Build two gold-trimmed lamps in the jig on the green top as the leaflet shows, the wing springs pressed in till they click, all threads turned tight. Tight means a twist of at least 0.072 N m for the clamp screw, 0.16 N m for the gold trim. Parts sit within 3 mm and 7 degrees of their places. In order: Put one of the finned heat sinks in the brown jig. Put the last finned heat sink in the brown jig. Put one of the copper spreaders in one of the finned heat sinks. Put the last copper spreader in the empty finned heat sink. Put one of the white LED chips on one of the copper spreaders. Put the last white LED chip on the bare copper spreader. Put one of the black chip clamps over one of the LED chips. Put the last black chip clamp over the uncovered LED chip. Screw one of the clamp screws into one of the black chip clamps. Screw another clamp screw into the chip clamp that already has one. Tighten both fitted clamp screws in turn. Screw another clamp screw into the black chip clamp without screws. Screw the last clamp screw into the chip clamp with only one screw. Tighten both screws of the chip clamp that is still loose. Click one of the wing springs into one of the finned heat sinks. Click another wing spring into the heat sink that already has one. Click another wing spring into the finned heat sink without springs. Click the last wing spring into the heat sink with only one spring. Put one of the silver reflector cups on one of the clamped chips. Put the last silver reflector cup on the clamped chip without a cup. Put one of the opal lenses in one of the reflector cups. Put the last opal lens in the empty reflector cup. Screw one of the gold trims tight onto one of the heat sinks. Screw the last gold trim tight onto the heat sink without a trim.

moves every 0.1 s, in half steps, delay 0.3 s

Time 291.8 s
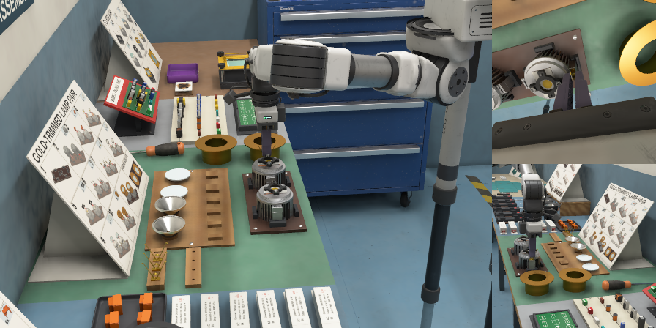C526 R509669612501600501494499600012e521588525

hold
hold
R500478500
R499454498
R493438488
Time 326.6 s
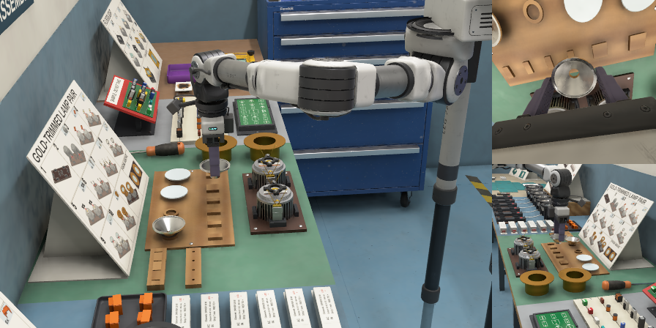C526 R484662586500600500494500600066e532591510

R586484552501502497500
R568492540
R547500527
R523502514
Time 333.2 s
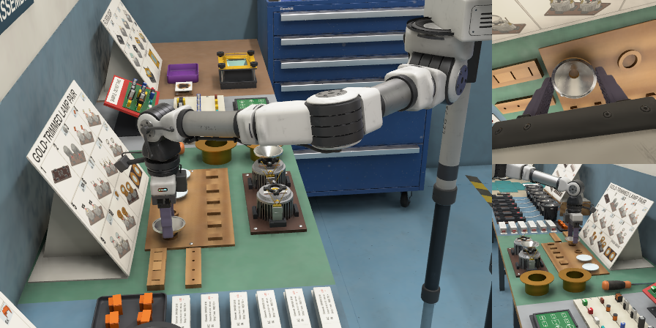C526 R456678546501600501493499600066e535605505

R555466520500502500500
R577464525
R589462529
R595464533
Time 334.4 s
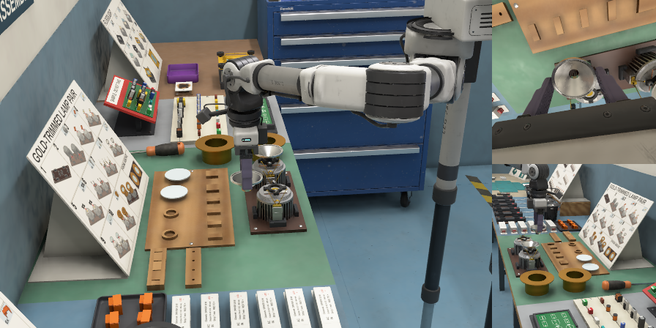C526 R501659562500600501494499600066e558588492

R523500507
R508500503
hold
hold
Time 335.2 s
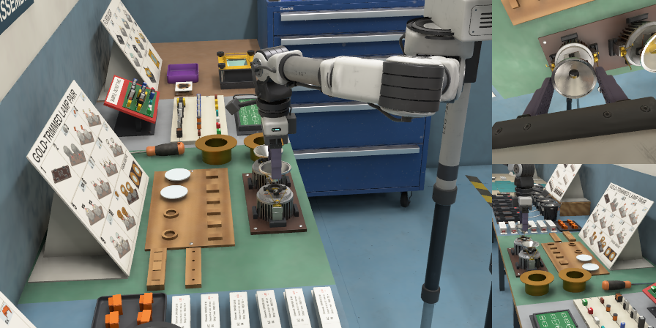C526 R512657566501600501495499600066e562586491

R498516501
R500510500
R500510500
R500508500
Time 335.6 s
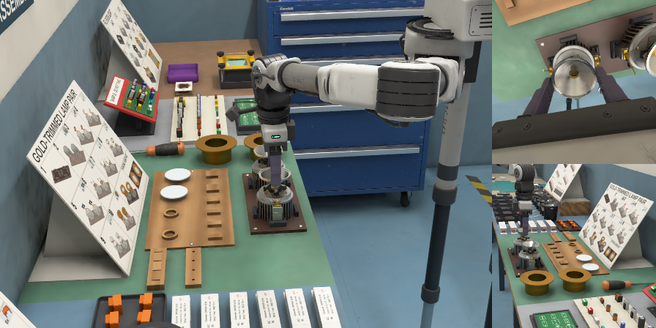C526 R512662566501600501495499600066e561588491

R500504500
hold
hold
R500500500500500500510
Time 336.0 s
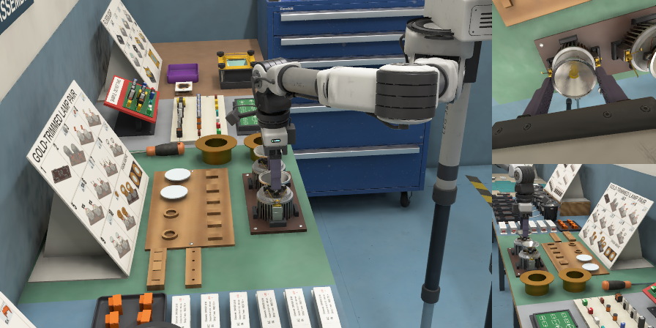C526 R512664566501600501495499600066e560589491

hold
hold
hold
hold
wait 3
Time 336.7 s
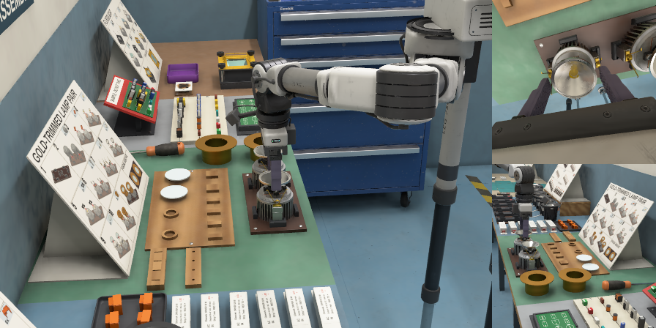C526 R512664566501600501495499600076e560589491

R500494500
R498486501
R487478506
R468478512
R441490526
R417504534500498500500
R404514540
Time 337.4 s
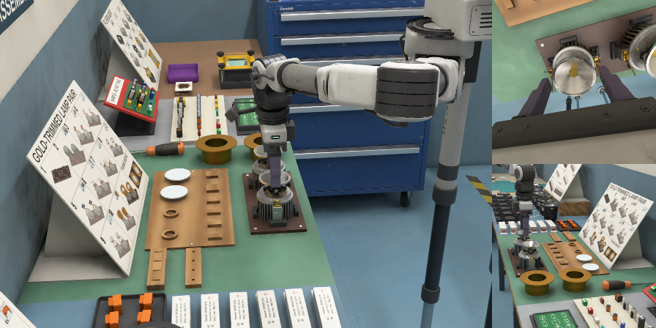C526 R510660567501600501495499600076e558587492

R400520541
R401526543
R399530544
R400532541
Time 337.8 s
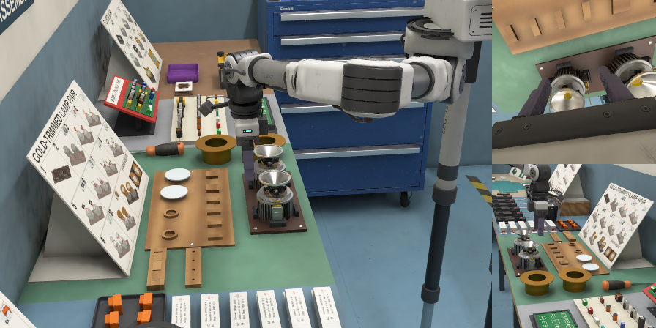C526 R490662575502600501494499600076e541590502

R402534541
R406536539
R416536537
R436532528500498504500
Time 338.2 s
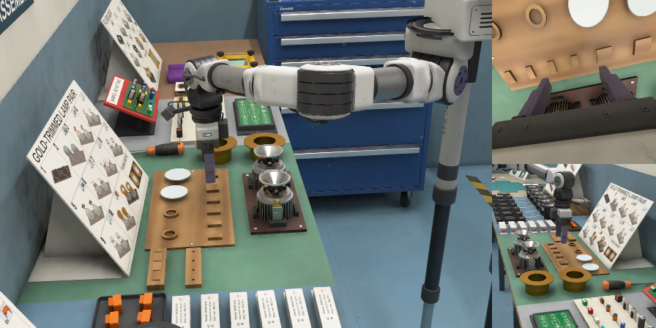C526 R472668583502600501494499600076e526596515

R457526517
R479514507
hold
R498500501
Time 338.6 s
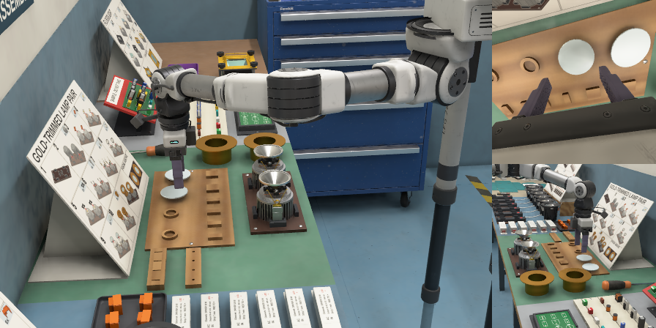C526 R456675590501600501493499600076e518602526

hold
R500500500
hold
R500502500
R500514500
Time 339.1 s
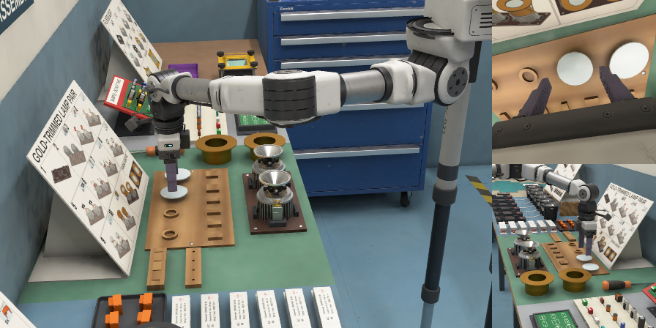C526 R454676591500600501493499600076e517602526

R499528503
R499532503
R501526502
R500516500
R500508500
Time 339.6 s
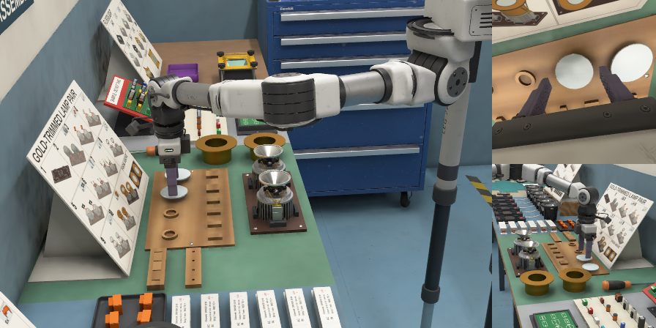C526 R454680591500600501493499600076e517605527

hold
hold
R500500500500500500480
hold
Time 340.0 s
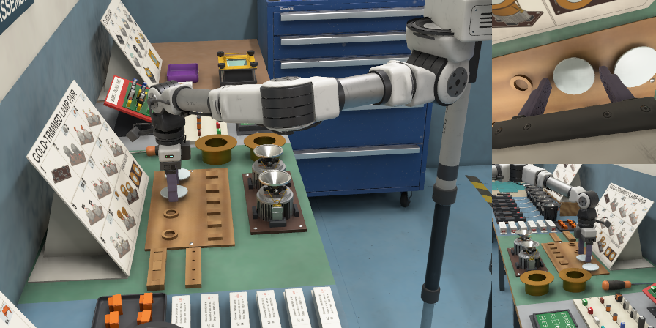C526 R454683591500600501493499600076e517606527

hold
hold
hold
hold
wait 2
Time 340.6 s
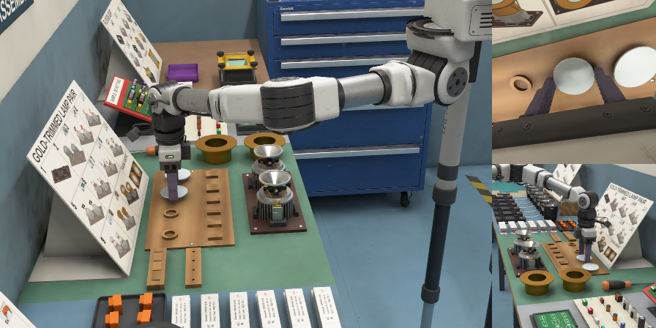C526 R454683591500600501493499600062e517606527

R513478494
R529458487
R555444476
R577444466501502497500
R591448458
R597454457
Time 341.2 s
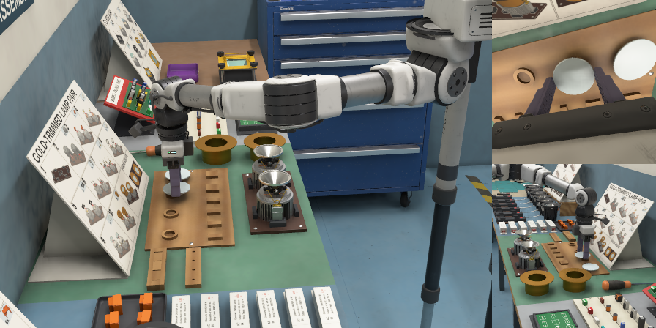C526 R458677589500600501493499600062e520601522

R597458457499500498500
R599460457
R601464456
R601466456
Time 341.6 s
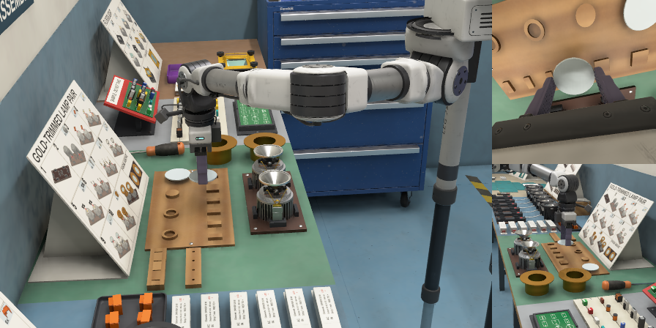C526 R477666581500600501494499600062e534593507

R598470459
R591474463
R571484469
R549494478
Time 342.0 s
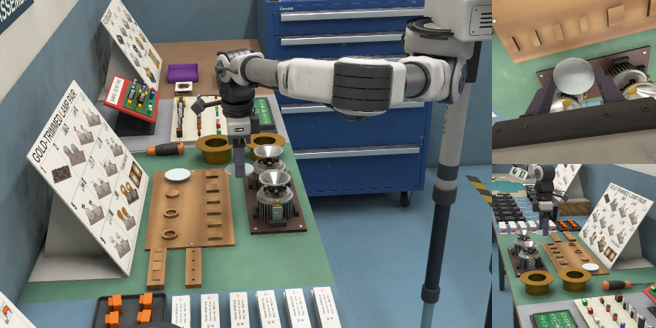C526 R498659572500600501494499600062e552587496

R524498490
hold
R500500500
hold
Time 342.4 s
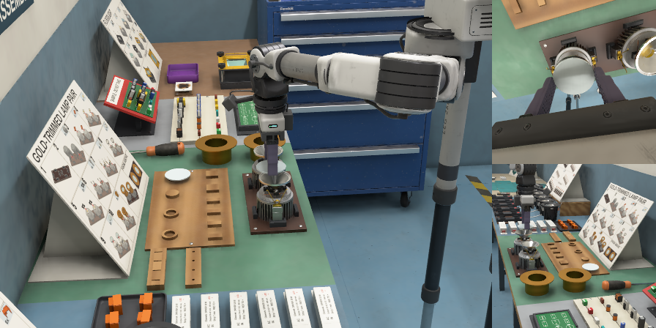C526 R512656566500600501494499600062e562585491

hold
R500518500
R501534502
R501530502
R501516502
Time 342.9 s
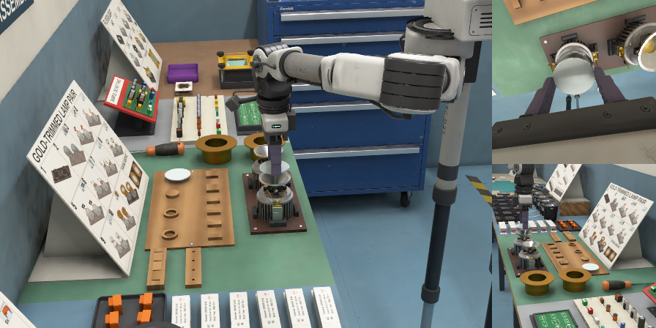C526 R512656566501600501494499600062e562586491

R500506500
hold
R500502500
R500502500
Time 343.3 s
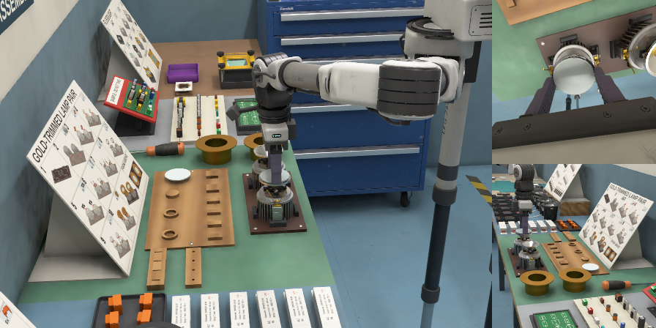C526 R512661566501600501494499600062e561588491

R500502500
hold
hold
R500504500
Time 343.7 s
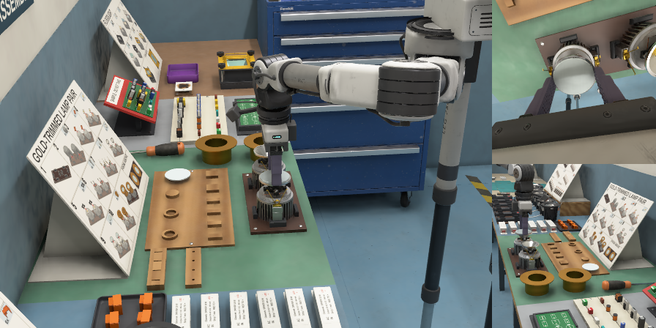C526 R512662566501600501494499600062e561588491

hold
R500504500
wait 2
R500492500
R500480500
R500472500
R500474500
R500484500
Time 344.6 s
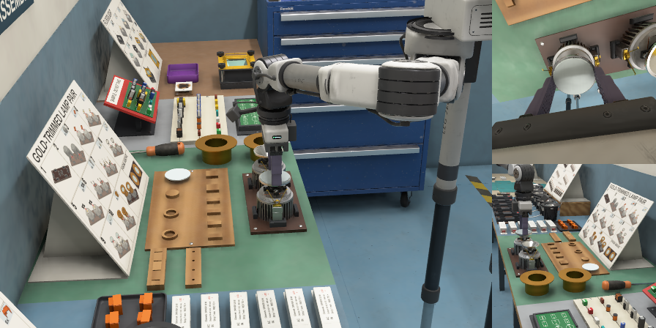C526 R512661566501600501494499600062e561587491

hold
hold
hold
R500516500
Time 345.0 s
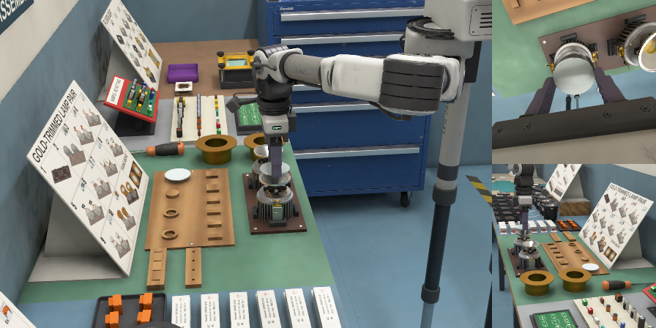C526 R512656566501600501494499600062e562585491

R498530501
R498526501
R500514500
hold
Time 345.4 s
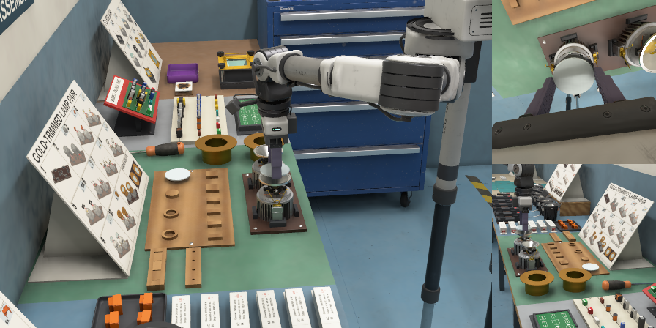C526 R512659566501600501494499600062e561587491

R500502500
R500502500
R500504500
hold
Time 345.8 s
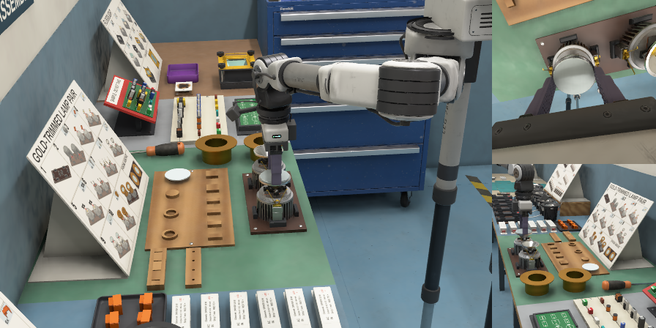C526 R512661566501600501494499600062e561588491

hold
R500500500499502498510
R500500500499502498509
R500500500500500500500
hold
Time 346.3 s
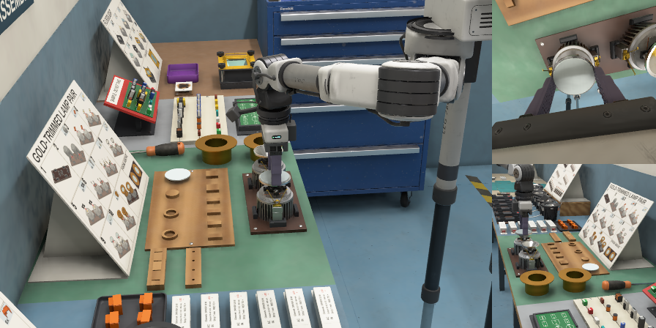C526 R512662566501600501494499600062e561588491

hold
hold
hold
hold
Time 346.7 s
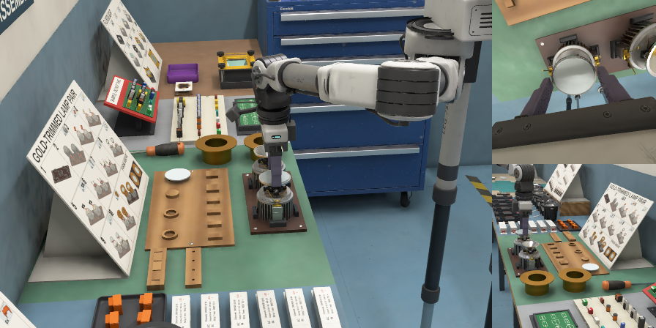C526 R512662566501600501495499600071e561588491

R490480507
R476462519
R452468541
R427486558500500500505
R414504568
R413516571
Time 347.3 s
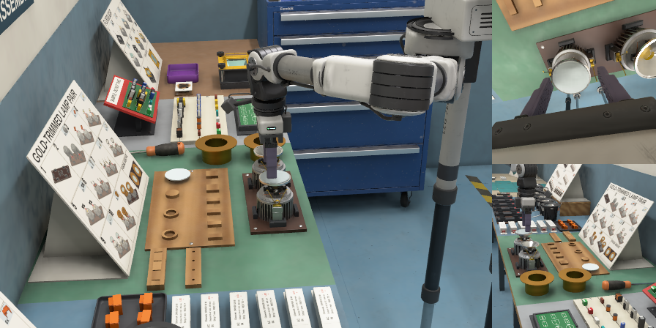C526 R505656572501600501495499600071e555585494

R416524572
R415528570501498502500
R415532570
R415536570
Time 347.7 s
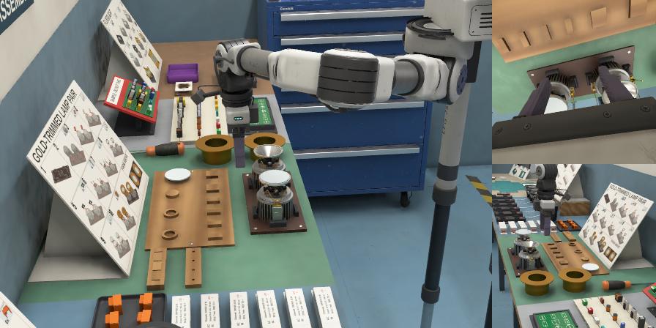C526 R487659587502600501495499600076e535588508

R416538567
R418540567
R421542565
R427542558
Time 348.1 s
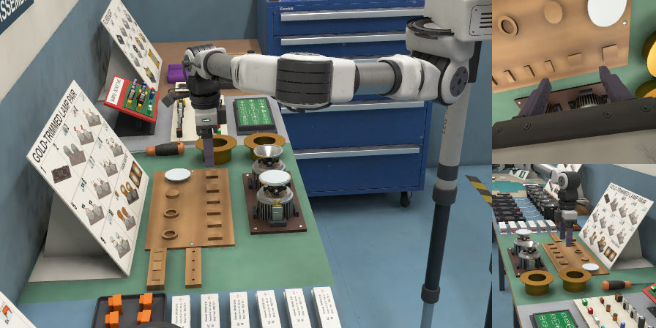C526 R469667602502600501494499600076e520594524

R445536544
R465528529
R481514512
hold
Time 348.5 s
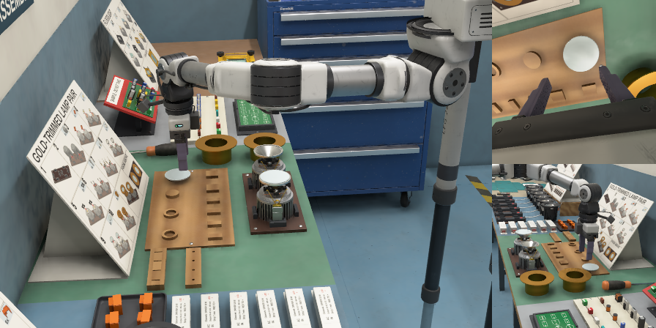C526 R456675613502600501494499600076e511601541

hold
hold
R498516501
R498530501
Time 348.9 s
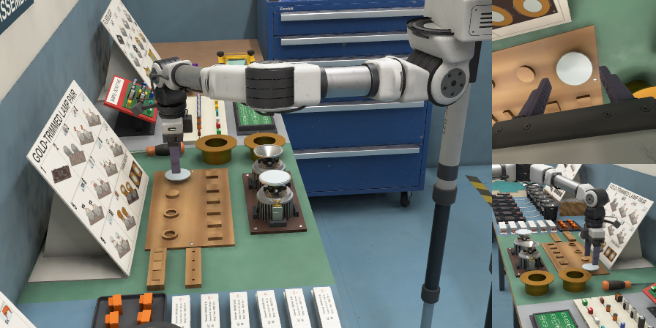C526 R454676614501600501494499600076e510603543

R500534500
R500526500
R501516502
R501508502
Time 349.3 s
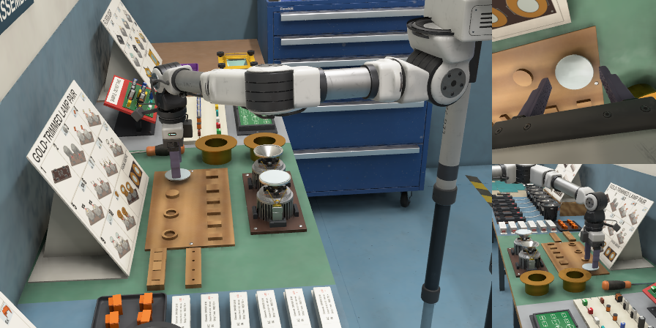C526 R454681614501600501494499600076e509605543

hold
hold
R500500500500500500480
hold
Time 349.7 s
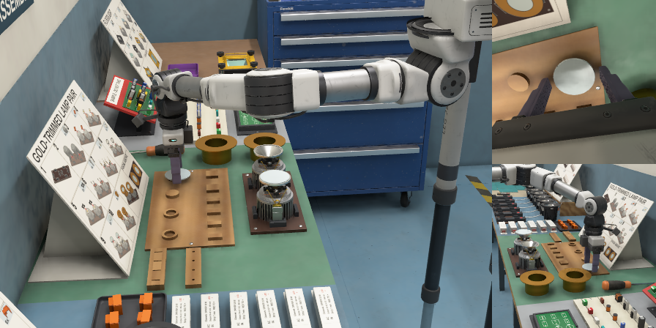C526 R454683614501600501494499600076e509606544

hold
hold
hold
hold
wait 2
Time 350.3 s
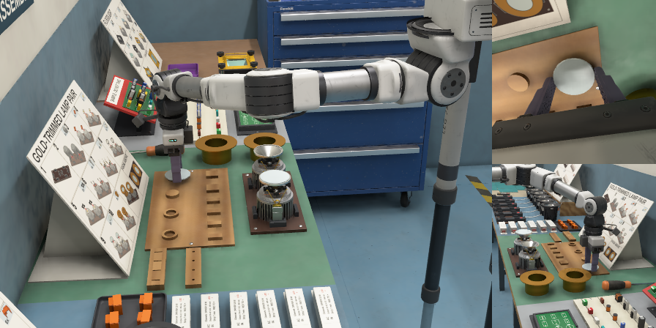C526 R454683614501600501494499600062e509606544

R514482496
R532464493
R557450486
R577446482
R587446479
R591448480
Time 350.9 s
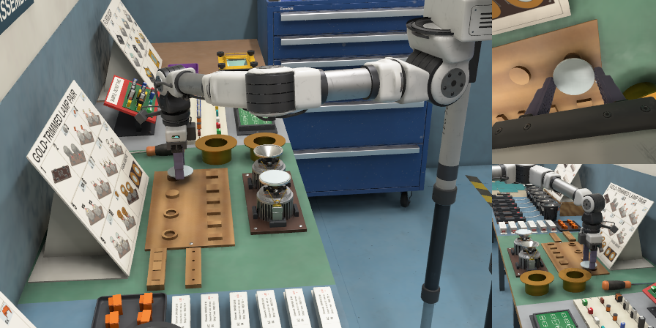C526 R459678613500600501494499600062e511602538

R595452478
R597454477
R597456477e540456456
R595458478
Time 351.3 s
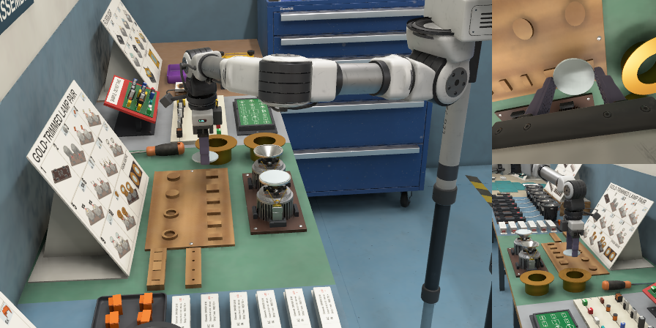C526 R477667609500600501494499600062e519593527

R594464481
R588474481
R565488485
R544502490
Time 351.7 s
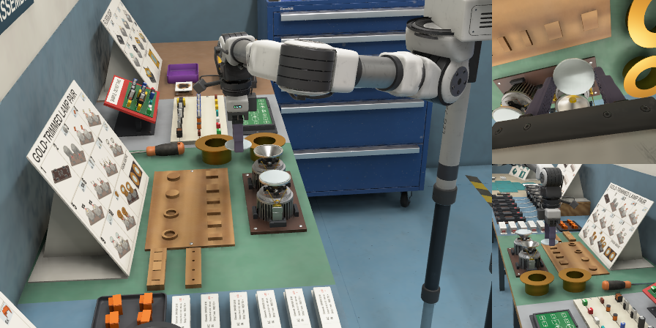C526 R497658604500600501494499600062e527584518

R523506497
hold
R500500500
hold
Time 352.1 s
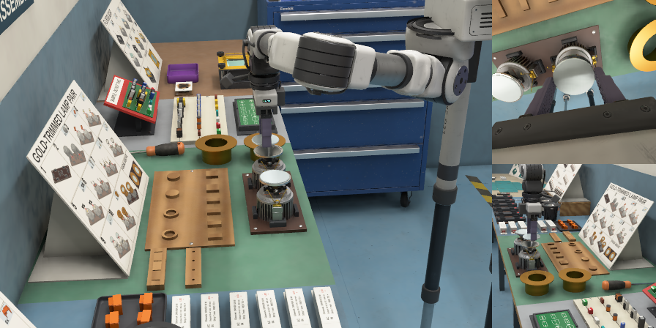C526 R510656601501600501494499600062e531583514

hold
R498518501
R498532501
R498530501
R500516500
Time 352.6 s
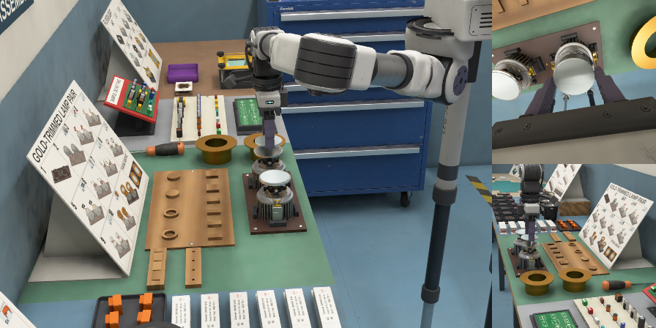C526 R510656601501600501494499600062e531583514

R500506500
hold
R500502500
R500502500
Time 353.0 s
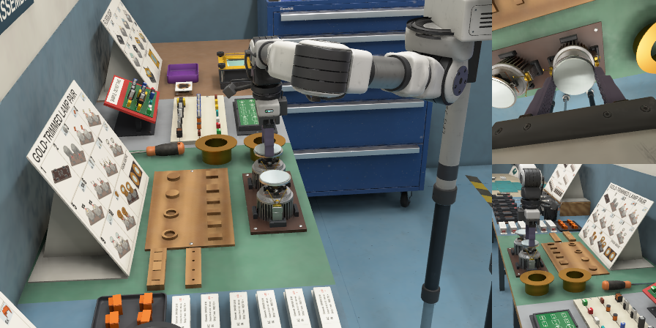C526 R510661601501600501494499600062e530586514

hold
R500502500
hold
hold
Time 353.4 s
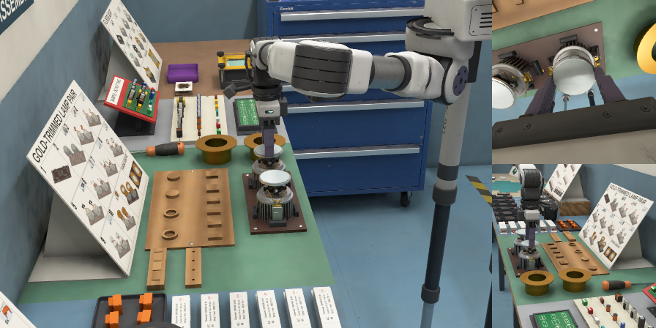C526 R510662601501600501494499600062e530586514

R500502500500500500510
R500502500500500500509
hold
hold
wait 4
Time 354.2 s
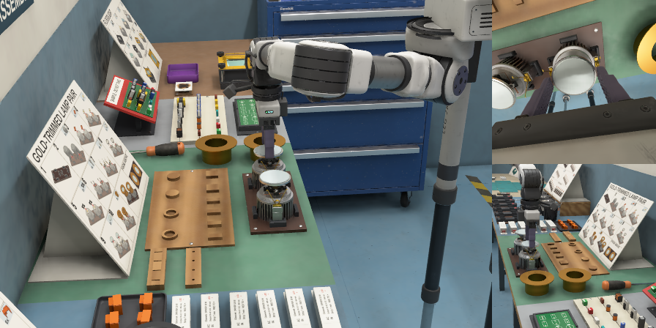C526 R510662601501600501494499600071e530586514

R501478506
R499460518
R497462549
R497480578500500500460
R498502595500500500460
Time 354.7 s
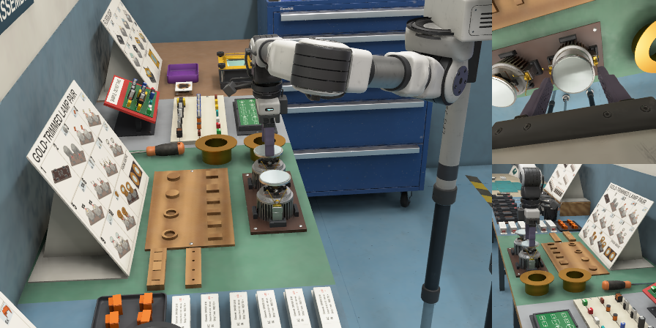C526 R510658603501600501494499600071e529584515

R498518599500500500460
R498530599500500500467
R498538595
R497542589
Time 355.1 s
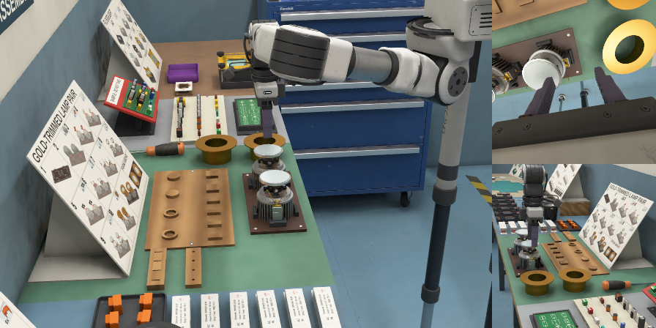C526 R509658624501600501494499600041e518583532

R497542578
R499536557
R500526535
R501514517501500502500
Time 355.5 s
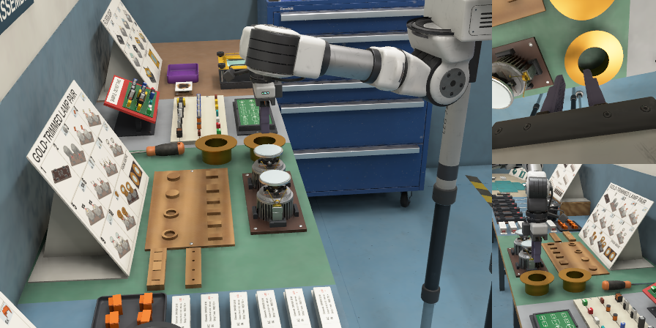C526 R509666642501600500494500600030e510588551

hold
hold
hold
R500514500
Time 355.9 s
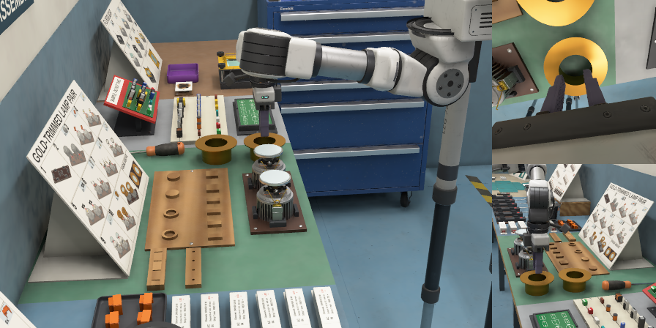C526 R509669645501600500494500600030e508591556

R501526502
R502530504
R501524502
R500516500
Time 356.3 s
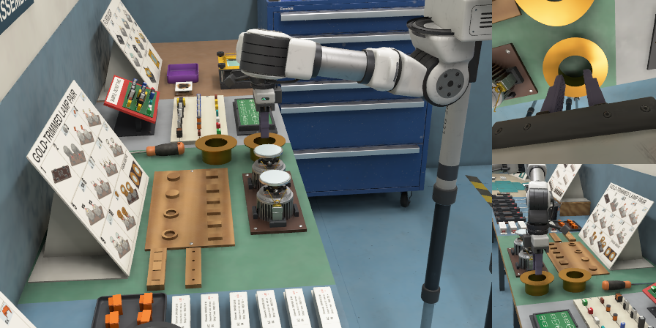C526 R509673645501600501494499600030e508592556

R500508500500500500519
hold
R500500500500502500500
hold
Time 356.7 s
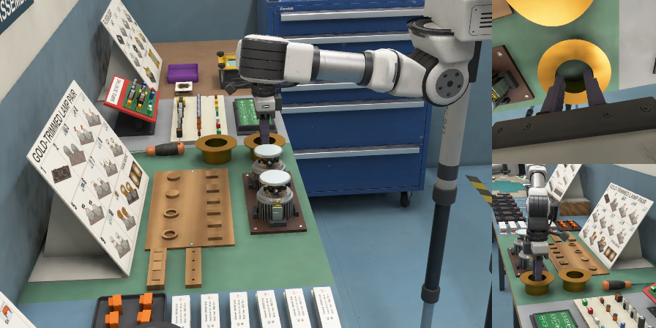C526 R509675645501600501494500600030e507594557

hold
hold
hold
hold
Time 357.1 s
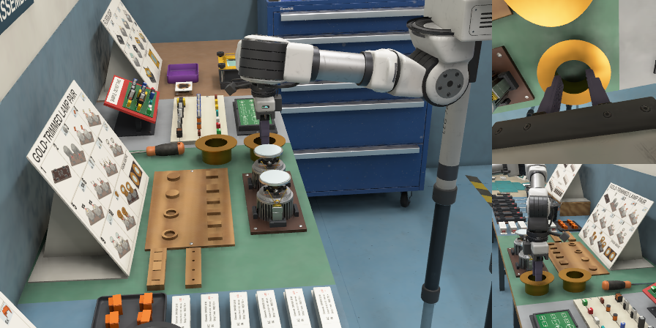C526 R509676645501600500495500600038e507594557

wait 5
R500482500500456500500
R499462498500410500500
R499442487500390500500
R500432476500390500500
R502430460500390500500
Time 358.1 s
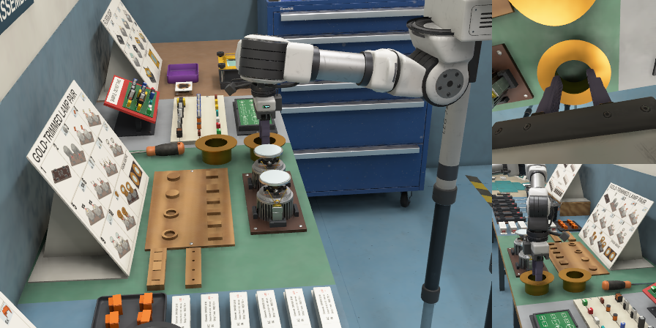C526 R509673646501600501474500596039e508591557

R502434445500390500500e526468439
R501444432499390498500e524494426
R503452427499390498500e529498422
R503460422499390498500e538488422
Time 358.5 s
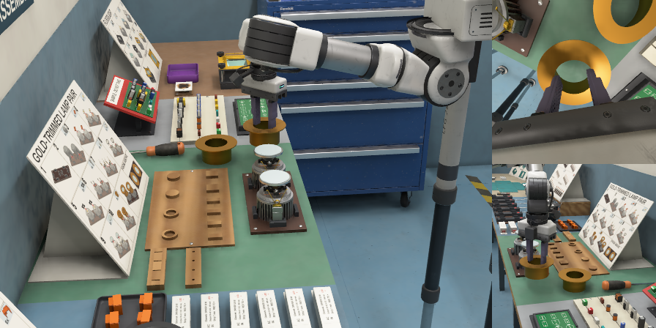C526 R509659639500600501412500548040e513581548

R504464420498390501500e540496421
R503470418498390501500e547490423
R503474418499390498500e549502422
R502476416499390498500e555498426
